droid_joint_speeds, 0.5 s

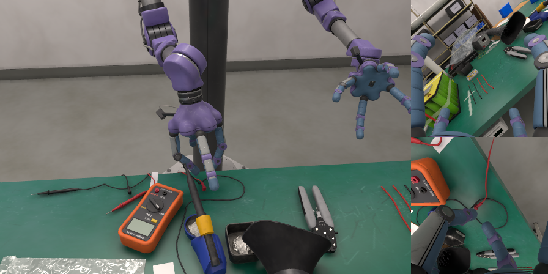R joints 16 -7 93 32 -108 -53, 651 -191 67, 34 8 -94, 2 100 9, 20, tips 0 -19 179, 146 0 157, 0 20 179, -146 0 158. L joints -14 31 98 132 -27 7, 626 316 156, 89 -46 -7, -45 -89 13, 195, tips 0 110 179, 110 0 179, 0 -110 179, -110 0 179. Camera 1329 -363 723, -76 20 -62, 25 97 0

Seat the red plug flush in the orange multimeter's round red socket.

[0.03, -0.03, -0.10, -0.09, 0.08, -0.03, 0.90, 0.000, 0.000, 0.000, 0.000, 0.000, 0.000, 0.000, 0.000, 0.000, 0.000, 0.000, 0.000, 0.00, 0.00, 0.00, 0.00, 0.00, 0.00, 0.00, 0.000, 0.000, 0.000, 0.000, 0.000, 0.000, 0.000, 0.000, 0.000, 0.000, 0.000, 0.000]
